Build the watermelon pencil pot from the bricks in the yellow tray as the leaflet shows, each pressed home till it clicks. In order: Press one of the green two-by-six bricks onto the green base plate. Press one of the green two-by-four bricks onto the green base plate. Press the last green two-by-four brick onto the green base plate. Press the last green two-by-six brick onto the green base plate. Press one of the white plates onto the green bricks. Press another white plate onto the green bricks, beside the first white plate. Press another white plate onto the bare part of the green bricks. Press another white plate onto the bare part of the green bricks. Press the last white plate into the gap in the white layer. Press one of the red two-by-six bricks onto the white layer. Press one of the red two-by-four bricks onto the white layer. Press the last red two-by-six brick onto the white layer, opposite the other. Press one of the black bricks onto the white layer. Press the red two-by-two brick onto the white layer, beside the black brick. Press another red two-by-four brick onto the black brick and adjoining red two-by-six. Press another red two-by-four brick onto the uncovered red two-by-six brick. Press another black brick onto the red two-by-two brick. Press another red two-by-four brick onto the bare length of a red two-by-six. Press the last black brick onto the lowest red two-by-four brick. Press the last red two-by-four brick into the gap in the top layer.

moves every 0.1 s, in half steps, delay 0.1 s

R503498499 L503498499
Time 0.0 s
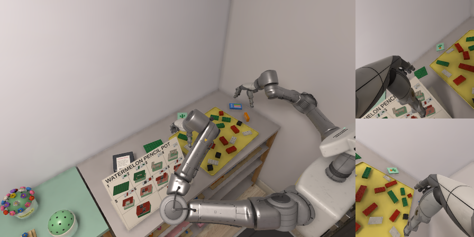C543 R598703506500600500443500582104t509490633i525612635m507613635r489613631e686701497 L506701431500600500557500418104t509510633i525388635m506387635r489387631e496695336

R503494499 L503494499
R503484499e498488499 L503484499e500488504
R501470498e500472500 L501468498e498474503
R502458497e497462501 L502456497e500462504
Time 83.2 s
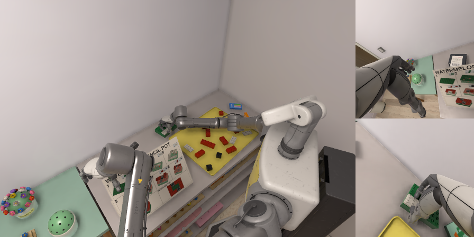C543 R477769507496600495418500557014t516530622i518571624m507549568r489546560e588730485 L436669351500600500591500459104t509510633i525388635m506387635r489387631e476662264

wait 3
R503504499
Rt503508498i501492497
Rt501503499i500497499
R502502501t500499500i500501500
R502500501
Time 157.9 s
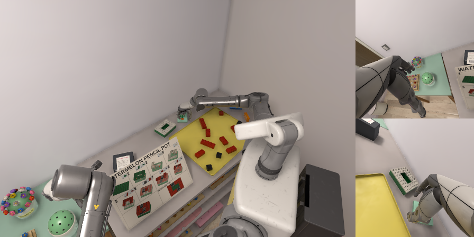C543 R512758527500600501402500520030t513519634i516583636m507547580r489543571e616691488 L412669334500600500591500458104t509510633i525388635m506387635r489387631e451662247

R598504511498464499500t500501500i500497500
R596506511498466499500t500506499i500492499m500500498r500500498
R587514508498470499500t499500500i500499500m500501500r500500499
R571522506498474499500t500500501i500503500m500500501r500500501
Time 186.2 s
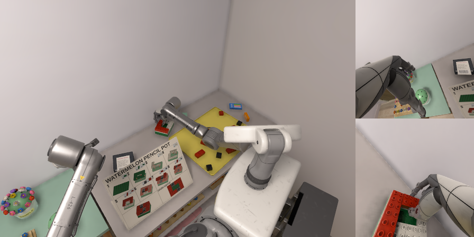C543 R467765524500600500416500555013t515530633i530568635m507548568r488547560e550726450 L404669362500600500579500438104t509510633i525388635m506387635r489387631e422662269

R502530496t504529490i491472487
R504528498t503529490i495472488
R506526500t503530490
R504526498t503529490
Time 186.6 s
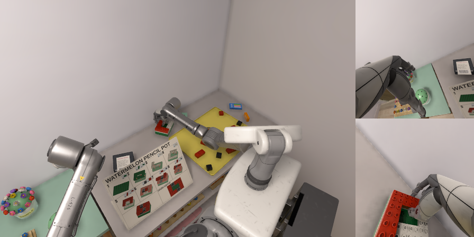C543 R467766524500600500416500555013t515529633i529568635m507548568r488547560e549726450 L404669362500600500579500438104t509510633i525388635m506387635r489387631e422662269

Rt503529490i491474489
Rt503529490
Rt503530490
R506524500t503530490i499472488
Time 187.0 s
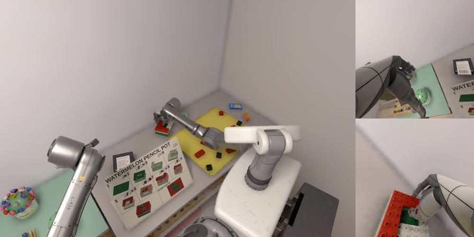C543 R467767523500600500416500554014t515528633i522569635m507548568r488547560e549726450 L404669362500600500579500438104t509510633i525388635m506387635r489387631e422663269

Rt503530490
Rt503530490
Rt503531490
R508520500t502524493i503479492
R508508500t501508498i501493498
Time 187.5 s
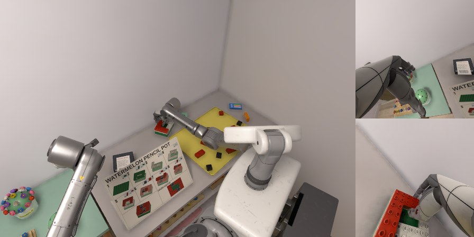C543 R467767524501600500415500553015t515527634i518568634m507548568r488547560e549726450 L404669362500600500579500438104t509510633i525388635m506387635r489387631e422662269

R508498500t500499500i499500500
R506496500i499500500
Rt500499500i499500500
R504496498i500501500
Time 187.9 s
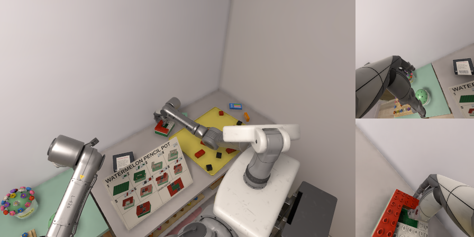C543 R467767524501600499416501554018t514525634i518570635m507548568r488547560e550726450 L403669363500600500579500438104t509510633i525388635m506387635r489387631e422662269

R504494498t500498500i500503500
R502484500t500496500i500507500m500499504r500499503
R504470498t499497500i499507500m500498507r501497507
R514452492500506500500t500499500m500498508r501497507
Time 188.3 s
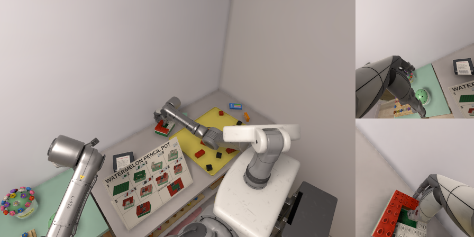C543 R467764524501600499416501554023t514522634i517575635m507548570r489546562e550726450 L404669362500600500579500438104t509510633i525388635m506387635r489387631e422662269

R530442485500516500500t500499500i499503500m499500507r500498507
R549458475500526500500i500503500m499501505
R565484466500534500500r500500503
R573500464500538500500
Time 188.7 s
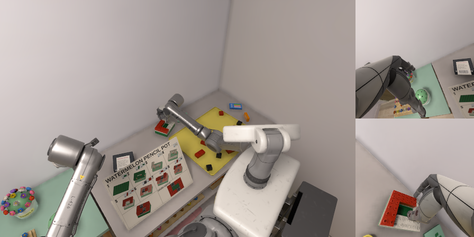C543 R475755520501600500425500566027t514521634i517581635m506547579r489543570e554730448 L404669362500600500579500438104t509510633i525388635m506387635r489387631e422662269

R573504464500538500500m500500501
R571504462498538500500
R571504462498538498500
R571504462500538498500
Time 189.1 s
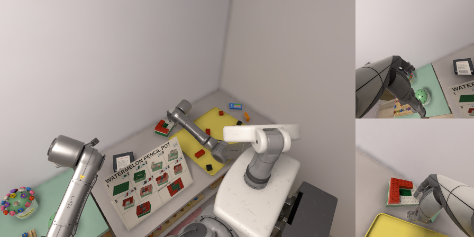C543 R491756512499600500447500585027t514521634i517581635m506547580r489543571e562742438 L404669362500600500579500438104t509510633i525388635m506387635r489387631e422662269

R571506462500536498500
R573506464498538498500
R573504464498538498500e529522469
R571504464500538498500e541518479
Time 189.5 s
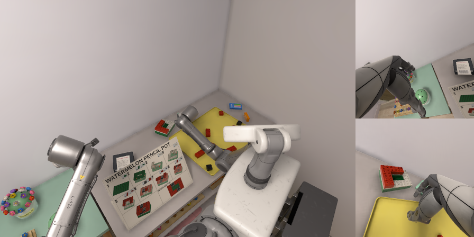C543 R506757504499600500473500596027t514521634i517581635m506547580r489543571e567749428 L404669362500600500579500438104t509510633i525388635m506387635r489387631e422662269

R573504464500538498500e533518473
R573504464498538500500e519518464
R571506462498538500500e513518462
R571506462498538498500e513516462
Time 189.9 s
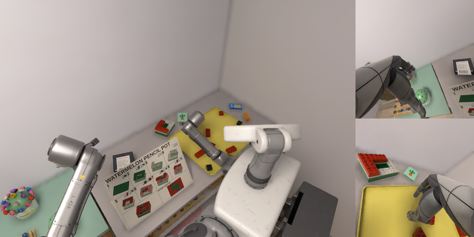C543 R522758496499600500502500600027t514521634i517581635m506547580r489543571e575754421 L404669362500600500579500438104t509510633i525388635m506387635r489387631e422662269

R571504464498538498500
R573504464500538498500
R573508464500538498500
R567514466498536498500
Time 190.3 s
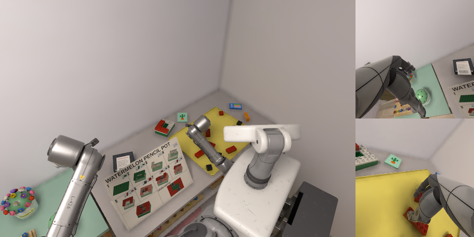C543 R537758488499600501530499596027t514521634i517581635m506547580r489543571e578757412 L404669362500600500579500438104t509510633i525388635m506387635r489387631e422662269

R557522469498530498500
R538526481498520498500
R520526491498510498500e512504484
R508518498e510502496
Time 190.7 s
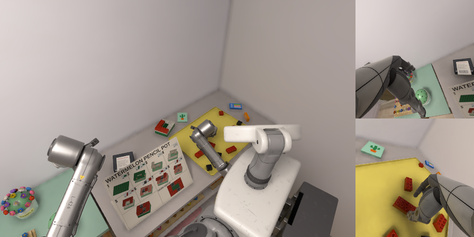C543 R548763483500600500547500588027t514521634i517581635m506547580r489543571e581760403 L404669362500600500579500438104t509510633i525388635m506387635r489387631e422662269

R504506500500500500500
R502500500
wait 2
R502506500
R502516500
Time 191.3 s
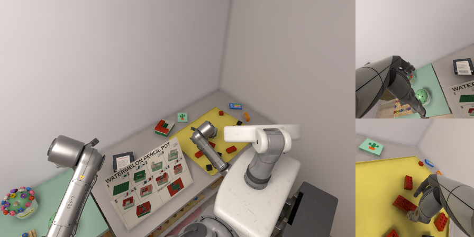C543 R548765483500600500548500588027t514521634i517581635m506547580r489543571e583760402 L404669362500600500579500438104t509510633i525388635m506387635r489387631e422662269

R502524500
R502528502t500501500
R502526500t501504500i500496500
R502520500
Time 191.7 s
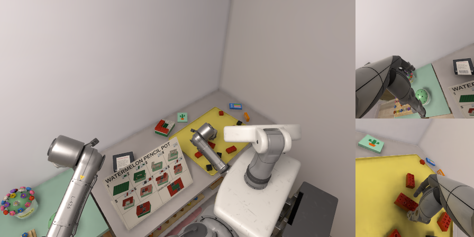C543 R548770483500600500548500588027t514521634i517581635m506547580r489543571e584760400 L404669362500600500579500438104t509510633i525388635m506387635r489387631e422662269

Rt500504500
Ri499497500
Rt500503500i499497500
Ri499497500
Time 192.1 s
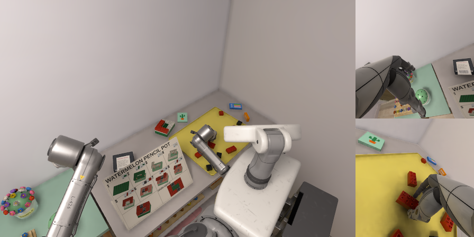C543 R548772483500600500548500588021t514525634i517578635m506547580r489543571e585761399 L403669362500600500579500438104t509510633i525388635m506387635r489387631e422662269

Rt500503500i500496500
Rt500503500
R502488500t500503500i500496500
R500472500t500499500i500501500
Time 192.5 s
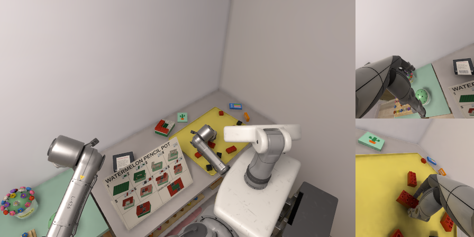C543 R548772483500600500548500588017t515528634i516574635m506547580r489543571e585761399 L404669362500600500579500438104t509510633i525388635m506387635r489387631e422662269

R490452508t500507498i501492498m500500499r500500499
R478440517t501517495i502483495m500500497r500500497e463488551
R451450535500502500500t502523493i503477493m500500496e446480565
R429468550t502522493r500500497e434472566
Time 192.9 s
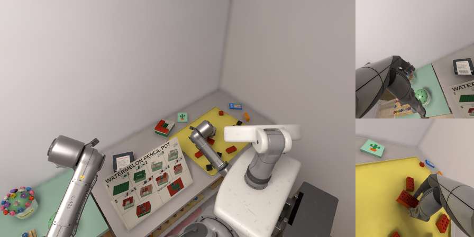C543 R545763485500600500548500588014t515530633i517573635m507547579r489544570e580759405 L404669362500600500579500438104t509510633i525388635m506387635r489387631e422662269

R418480558500502500500t502522493m500500497r500500497e428468562
R418486560500502500500t502523493m500500497r500500497e430464558
R418488558t502522493m500500497r500501497e433460554
R416488558t502522493m500500497r500501497e435456550
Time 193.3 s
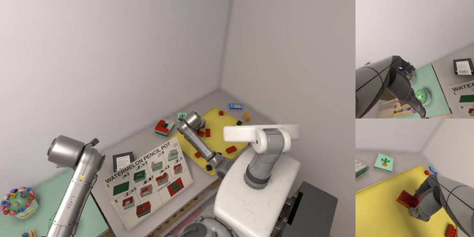C543 R528758497500600499549500587013t515530633i516572635m507547574r489544566e565753419 L403669362500600500579500438104t509510633i525388635m506387635r489387631e422662269

R416488560502502502500t502522493m500500497r500501497e435452550
R416490560t501522493m500500497r500501497e435446548
R416490560502502502500t501522493m500500497e435440548
R416488560t501522493m500501498r500501499
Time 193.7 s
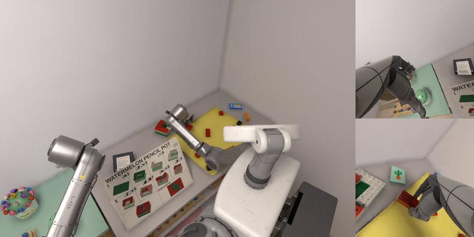C543 R509756510501600499551500586013t515530633i516572635m507547570r489545562e551742430 L404669362500600500579500438104t509510633i525388635m506387635r489387631e422662269

R416488560t501522493m500501498r500501499
R416490558502502502500t501522493m500501499
R425500552t501522493
R437510544t501522493
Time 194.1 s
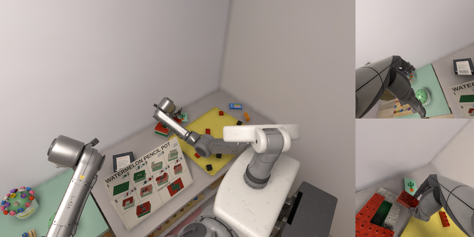C543 R490754523501600499552500585014t515530633i516572635m507548568r489546560e536725440 L403669362500600500579500438104t509510633i525388635m506387635r489387631e422662269

R461518529t501522493i504478493
R484520514t501522493
R498514504t501522493
Rt501522493
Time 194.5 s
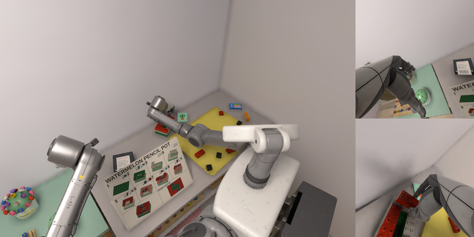C543 R480757530501600499552500585014t515530633i517572635m507548568r489546560e528713444 L403669362500600500579500438104t509510633i525388635m506387635r489387631e422662269

Rt501522493
R502500498t501522493
Rt501522493
Rt501522493
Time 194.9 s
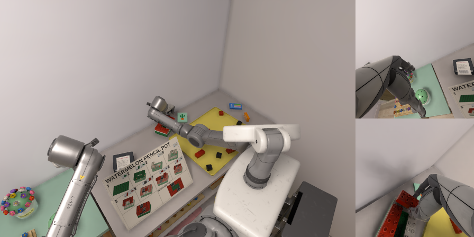C543 R480758531500600500552500585014t515530633i518572635m507548568r489546560e528714444 L404669362500600500579500438104t509510633i525388635m506387635r489387631e422662269

Rt501522493
Rt501522493
Rt502522493
Rt502522493
R504498498t502522493
Rt502522493
Rt502522493
Rt502522493
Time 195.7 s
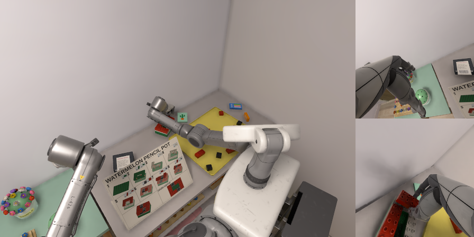C543 R480758530500600500552500585014t515530633i518572635m507548568r489546560e528714444 L403669362500600500579500438104t509510633i525388635m506387635r489387631e422662269

Rt502522493
Rt502522493
R504498500500496498500t502522493
R504502504500486496500t502522493
R504506506500484496500t502522493
R504508504t502522493
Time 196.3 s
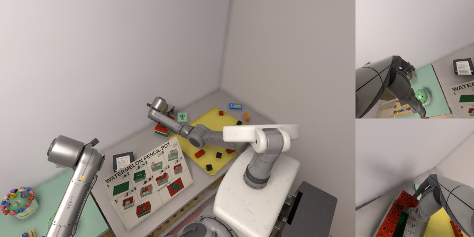C543 R481759531502600500547499589014t515530633i518572635m507548568r489546560e529714444 L403669362500600500579500438104t509510633i525388635m506387635r489387631e422662269

R504510500t502522493
R504514496t502522493
R502516496t503522493
R502516496t503522493
